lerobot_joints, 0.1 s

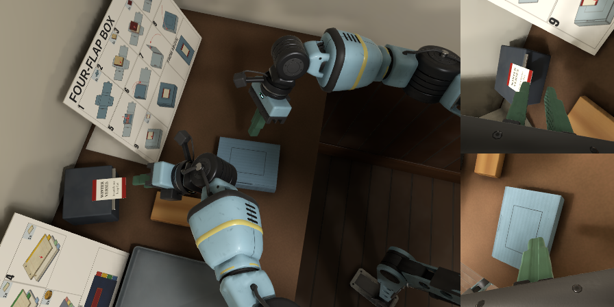R joints 106 14 -69 55 92 -79 -15, 657 -45 94, 2 48 -88, 79 -55 -28, 0. L joints 119 16 -107 58 45 -63 7, 787 212 98, 71 35 -62, -48 -41 -78, 23. Torso joints 380. Base. Camera 487 335 943, 20 -32 -93, -82 -58 3
{"right_j1.pos": 106.2, "right_j2.pos": 14.4, "right_j3.pos": -68.8, "right_j4.pos": 55.3, "right_j5.pos": 91.7, "right_j6.pos": -78.9, "right_j7.pos": -15.0, "right_grip.pos": 0, "left_j1.pos": 118.7, "left_j2.pos": 15.8, "left_j3.pos": -107.1, "left_j4.pos": 58.3, "left_j5.pos": 44.7, "left_j6.pos": -63.4, "left_j7.pos": 7.2, "left_grip.pos": 21, "t1.pos": 379.9, "forward.pos": 0.0, "left.pos": 0.0, "turn_left.pos": 0.0}

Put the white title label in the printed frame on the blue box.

{"right_j1.pos": 106.2, "right_j2.pos": 14.3, "right_j3.pos": -68.8, "right_j4.pos": 55.2, "right_j5.pos": 91.7, "right_j6.pos": -78.9, "right_j7.pos": -15.1, "right_grip.pos": 0, "left_j1.pos": 118.3, "left_j2.pos": 15.6, "left_j3.pos": -108.3, "left_j4.pos": 58.6, "left_j5.pos": 41.7, "left_j6.pos": -63.6, "left_j7.pos": 9.6, "left_grip.pos": 21, "t1.pos": 379.9, "forward.pos": 0.1, "left.pos": 0.0, "turn_left.pos": 0.0}
